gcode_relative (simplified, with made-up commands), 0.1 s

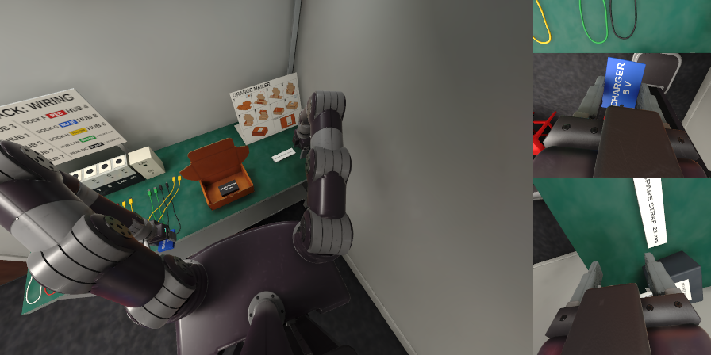R 517 -375 910, 0 0 -100, 100 4 0, 70. L 264 312 925, 1 1 -100, -3 -100 -1, 54. Base. Camera 7 -23 1654, 48 -16 -86, -32 -95 0

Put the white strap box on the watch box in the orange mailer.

T2 G91 G1 X0.0 Y0.0 Z0.0 A0.0 B0.0 C0.0 S44.1
M100 (base) 2.8 -7.7 2.3
